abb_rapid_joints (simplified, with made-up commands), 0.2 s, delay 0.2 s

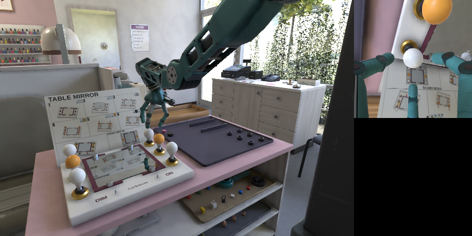R joints -4 49 51 -25 -104 -83, 621 35 133, 4 26 -96, 13 96 26, 73, tips 0 -45 152, 39 22 152, -39 22 153. Torso joints 790. Base. Camera -177 359 427, 82 -48 -30, -51 -86 -2
MoveAbsJ [-4.5,48.7,50.9,-24.9,-103.8,-82.6], v10, fine, tool0;
g_MoveTo 72.8;
Set_thumb [0.0,-44.8,152.4];
Set_index [38.6,22.3,152.2];
Set_middle [-38.7,22.4,152.6];
Set_torso [789.8];
Set_base [0.0,0.0,0.0];

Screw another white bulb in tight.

MoveAbsJ [-4.5,49.4,51.0,-21.7,-87.8,-121.1], v80, fine, tool0;
g_MoveTo 73.3;
Set_thumb [0.0,-45.1,152.4];
Set_index [38.7,22.4,152.2];
Set_middle [-39.5,22.9,152.2];
